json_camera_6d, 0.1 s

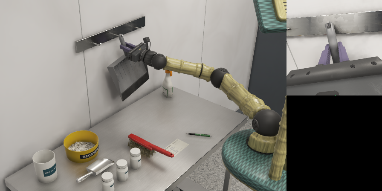R -100 -260 1904, -80 -42 44, 61 -54 58, 22. Camera 1181, -1 -86 -51
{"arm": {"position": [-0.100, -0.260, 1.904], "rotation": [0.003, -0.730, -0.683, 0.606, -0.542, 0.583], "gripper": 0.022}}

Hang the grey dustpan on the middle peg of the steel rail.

{"arm": {"position": [-0.106, -0.258, 1.902], "rotation": [0.085, -0.756, -0.649, 0.640, -0.458, 0.617], "gripper": 0.000}}
